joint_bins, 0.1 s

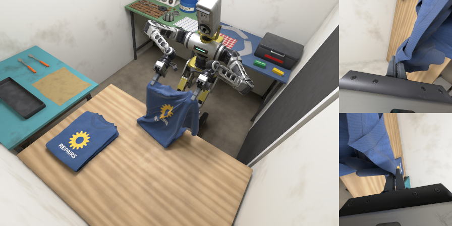R joints 118 21 -104 87 59 -63 -14, 631 -50 1090, 86 5 -50, 50 3 87, 5. L joints 90 40 -59 97 47 -82 -44, 617 206 1124, 86 0 -50, -50 1 -86, 3. Torso joints 314. Base. Camera 1250 404 1841, -53 -28 -80, -55 83 8

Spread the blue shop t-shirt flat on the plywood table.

129 126 130 123 130 128 123 15 132 125 129 121 129 128 124 0 128 128 128 128
